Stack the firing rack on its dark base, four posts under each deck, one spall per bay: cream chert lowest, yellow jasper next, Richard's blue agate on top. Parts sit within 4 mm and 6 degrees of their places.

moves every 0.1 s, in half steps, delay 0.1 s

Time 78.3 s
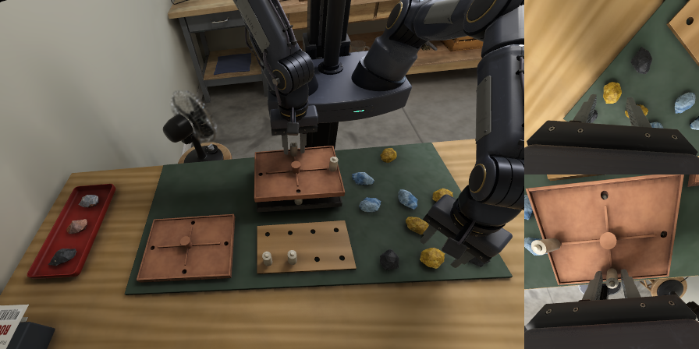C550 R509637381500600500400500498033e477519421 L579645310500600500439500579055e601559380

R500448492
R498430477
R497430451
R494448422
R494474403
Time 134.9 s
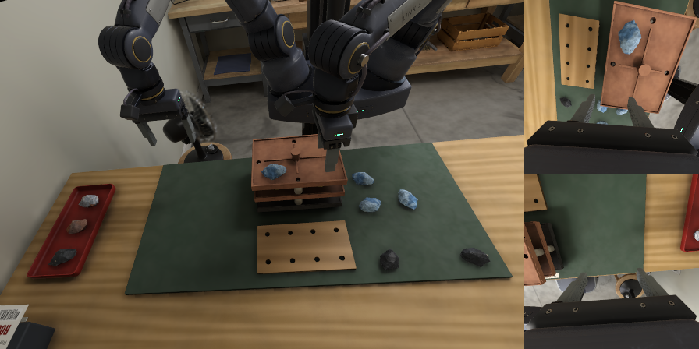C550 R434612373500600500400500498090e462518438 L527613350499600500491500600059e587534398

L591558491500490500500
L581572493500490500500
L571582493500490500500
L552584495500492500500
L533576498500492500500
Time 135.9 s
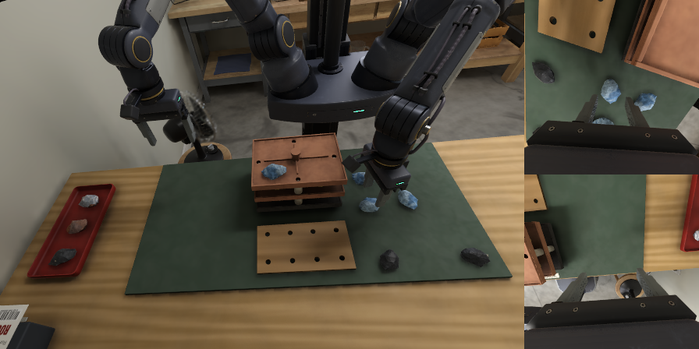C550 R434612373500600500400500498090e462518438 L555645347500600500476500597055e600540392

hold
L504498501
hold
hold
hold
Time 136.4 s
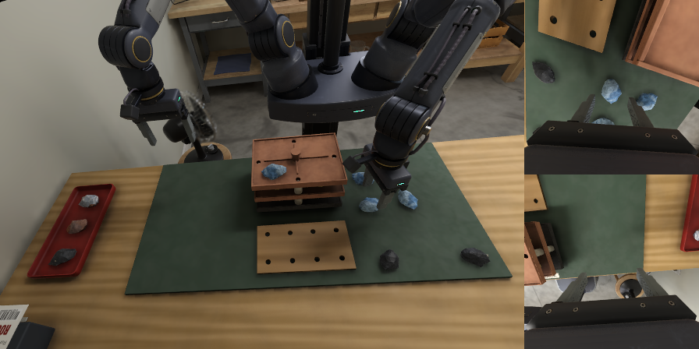C550 R434612373500600500400500498090e462518438 L555645346500600500476500597059e600540392

L502530502
L502556502
L502554500
L500536500500500500460
L502514502500500500460
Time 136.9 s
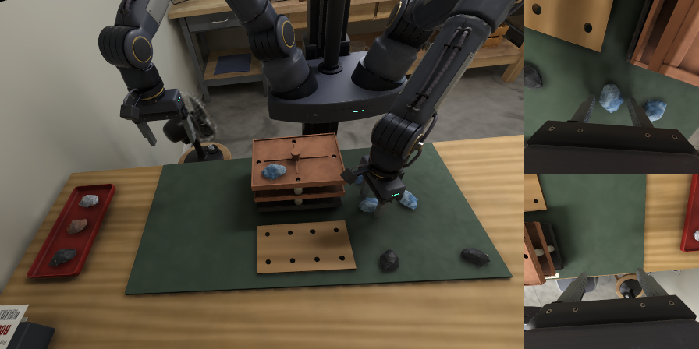C550 R434612373500600500400500498090e462518438 L555655346500600500476500597059e598545388

L502502502500500500460
hold
L502498502500500502460
L502498502500500502490
L502498502500500500490
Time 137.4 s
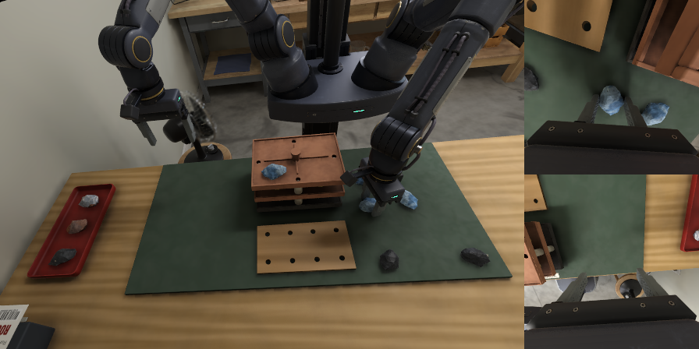C550 R434612373500600500400500498090e462518438 L555656346500600500476500597046e598546387

L502498502500500500490
hold
hold
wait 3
L502484502
L502466502500498500500
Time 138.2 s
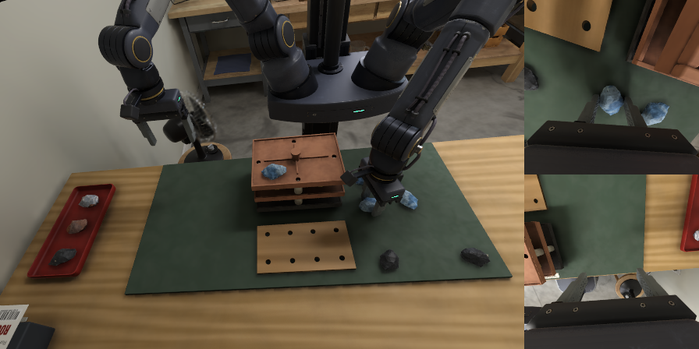C550 R434612373500600500400500498090e462518438 L555656346500600500476500597046e598546388

L500446502500486500500
L500432502500470500500
L498420502500452500500
L498416502500436500500
L495414503500420500500
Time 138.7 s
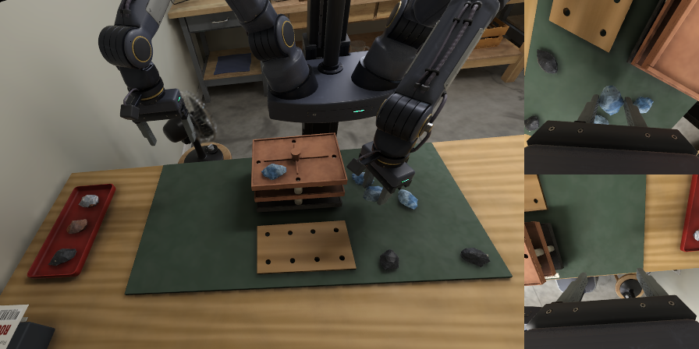C550 R434612373500600500400500498090e462518438 L555641346500600500456500590046e599537394

L491416504500410500500
L487414506500404500500
L484420507500406500500
L477420506500404500500
L468424510502406500500
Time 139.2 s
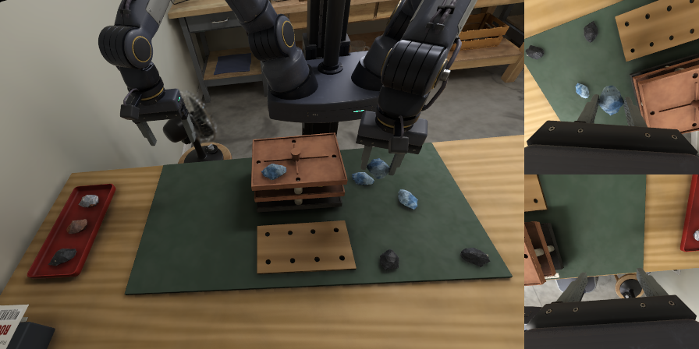C550 R434612373500600500400500498090e462518438 L552618347500600500404500528046e594527405

L453434513500404500500
L442454518500404500500
L433484520500404500500
L429512519500404500500
L434536518500410500500e441518499
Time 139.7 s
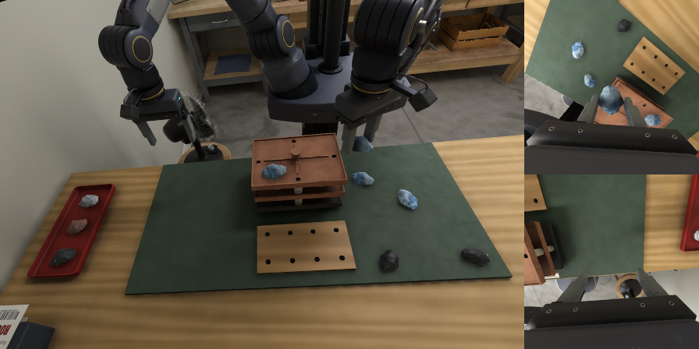C550 R434612373500600500400500498090e462518438 L538604351500600500419500442046e582524412

L440548515500414500500
L457552512500430500500
L467552512498442500500
L482538509498460502500
L493524505500476502500
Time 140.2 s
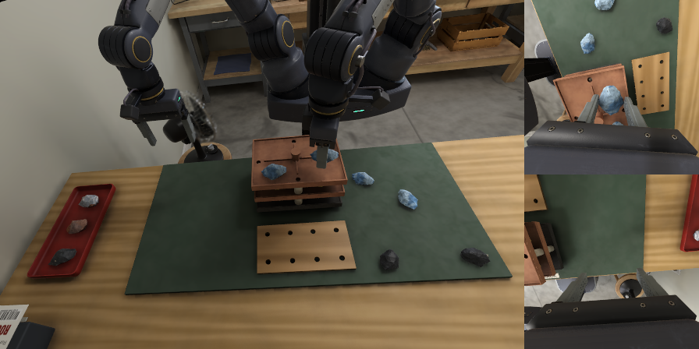C550 R434612373500600500400500498090e462518438 L523617354501600500478501403046e567529412

L500512502500488500500
L502504500500496500500
L502498502
L501498504
hold
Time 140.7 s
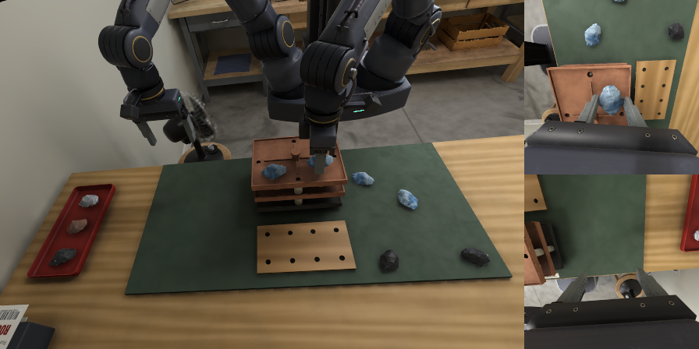C550 R434612373500600500400500498090e462518438 L522621355500600500489500401046e565530412

hold
hold
L502514502
L501530504
L501530504
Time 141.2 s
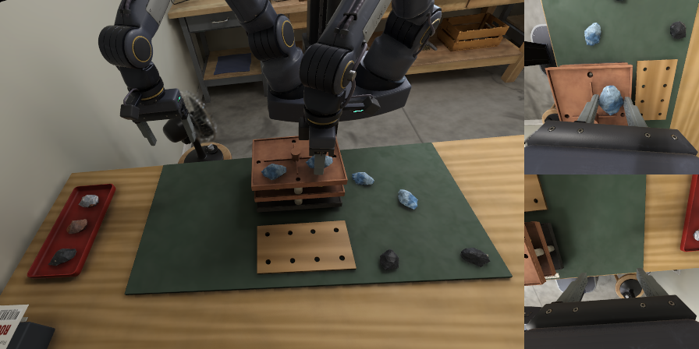C550 R434612373500600500400500498090e462518438 L522623355500600500489500401046e565530412

L502520502500500500510
L502508502500500500504
hold
hold
hold
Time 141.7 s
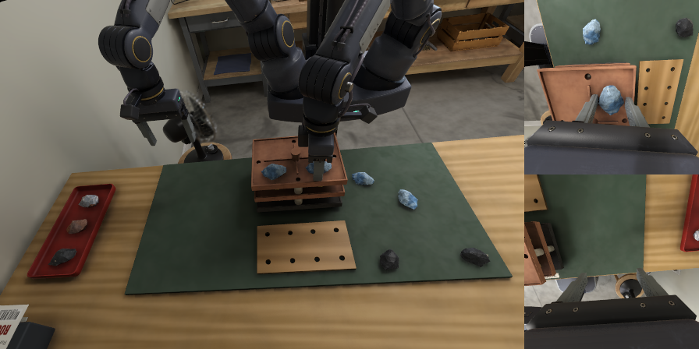C550 R434612373500600500400500498090e462518438 L521627355500600500489500401050e563532411

hold
L504480501
L508460501498500500510
L529446499
L556448496500502500500
L583474491500514500500
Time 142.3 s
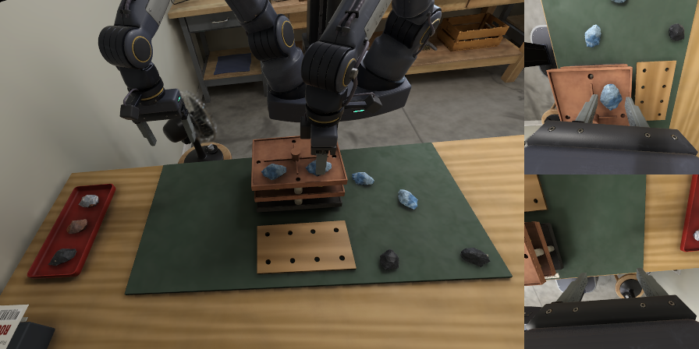C550 R434612373500600500400500498090e462518438 L524620355500600500489500401050e566529413

L601506491500528500500
L605530491500544500490
L603542491500558500500
L597550492500572500500
L593554491500580500500
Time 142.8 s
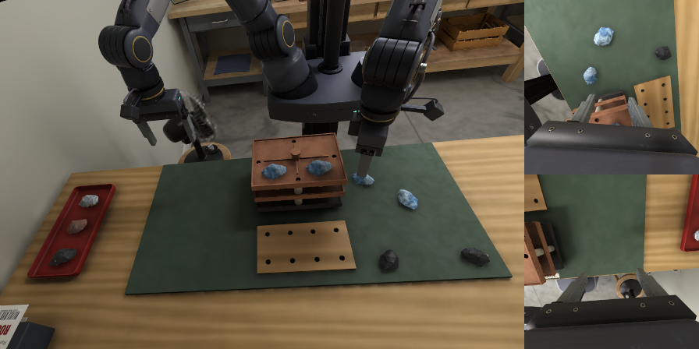C550 R434612373500600500400500498090e462518438 L549622352500600500458500409060e583524411

L595560491500584500500
L591562493500580500500
L580558495500568500500
L564550496500552500500
L543538496500536500500
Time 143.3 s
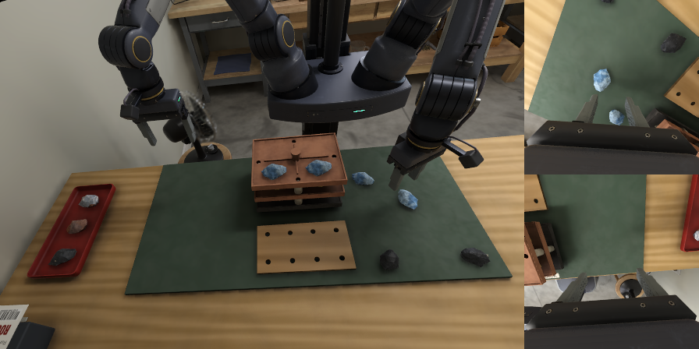C550 R434612373500600500400500498090e462518438 L573638349500600500409500459050e599528403

L523526498500522500510
L510514500500512500500
hold
L504500501
hold
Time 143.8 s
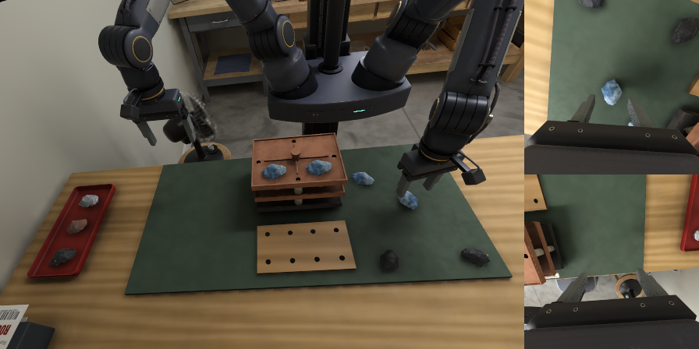C550 R434612373500600500400500498090e462518438 L579645348500600500402500478060e603532399

L504498503
hold
hold
hold
L500530500
L500558500
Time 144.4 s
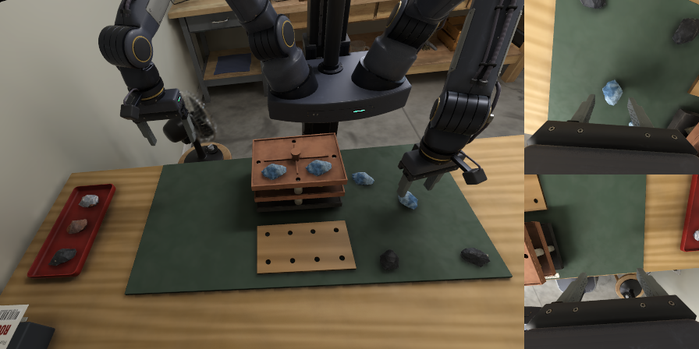C550 R434612373500600500400500498090e462518438 L580645348500600500403500477060e604532399

L502556500
L502534502498500500460
L502514502498500500460
L500502502500500500460
hold
